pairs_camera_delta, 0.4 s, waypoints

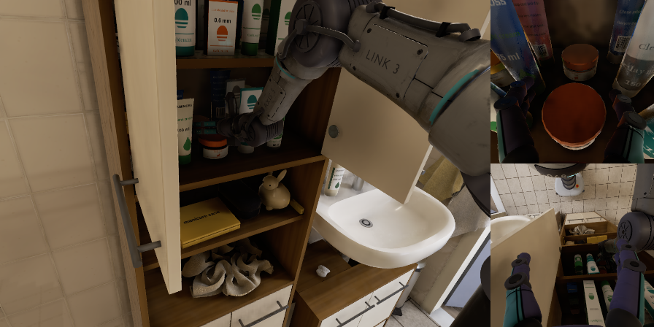R 264 -271 330, -10 87 49, -87 17 -47, 83, tips 0 -50 96, 8 49 97, -8 49 97. L -74 -81 666, -60 -8 80, 80 -9 59, 76, tips 0 44 96, 8 -43 97, -8 -43 97. Camera 1567, 9 -87 -49

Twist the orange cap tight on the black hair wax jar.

R: position x=+0 y=+0 z=+0 | L: position x=-1 y=-1 z=+0 rotation rx=+1.6 ry=-5.4 rz=-4.4 grip=-27 thumb thumb_x=+0 thumb_y=-13 thumb_z=+0 index index_x=+0 index_y=+16 index_z=+0 middle middle_x=+0 middle_y=+15 middle_z=+0
